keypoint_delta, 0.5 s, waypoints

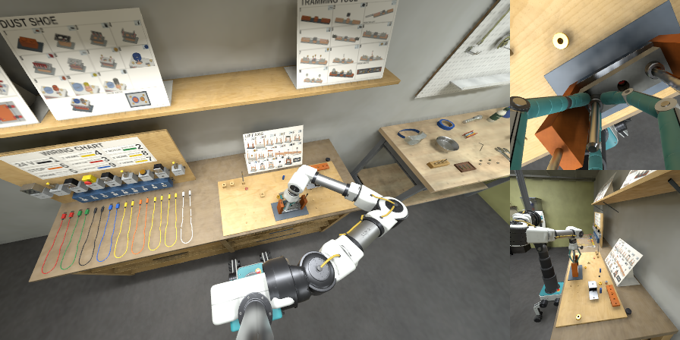R 180 992 373, -6 100 -1, 66 3 -75, 15, tips 0 -13 198, 12 7 199, -12 7 199. Base. Camera 1084, 0 84 54, 100 0 0

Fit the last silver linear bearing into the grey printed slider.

R500499500494500508506501494t500495501i504502500m496502500 B500500500
